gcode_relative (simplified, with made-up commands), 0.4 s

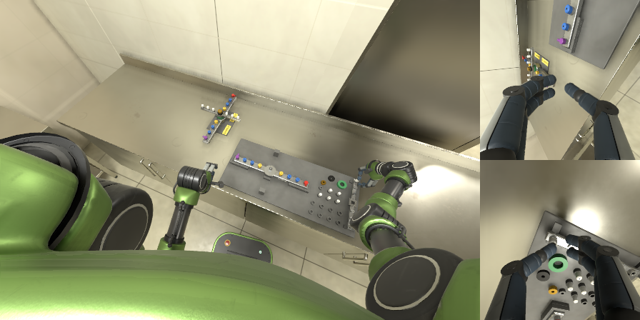R 585 -518 74, -6 -1 -100, -92 -38 6, 14, tips 0 -14 143, 12 17 147, -12 17 147. L 392 222 212, 77 0 -64, -64 0 -77, 13, tips 0 16 145, 12 -14 146, -12 -14 146. Base. Camera 92 19 942, 46 11 -88, 24 -97 0

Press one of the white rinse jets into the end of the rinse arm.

T1 G91 G1 X11.1 Y1.7 Z17.9 A0.2 B0.0 C0.1 S21.8
T1 M100 (thumb) 0.0 -3.0 1.2
T2 G91 G1 X0.9 Y-1.8 Z0.0 A0.0 B0.0 C0.0 S13.4
M100 (base) -0.2 -0.1 -0.1
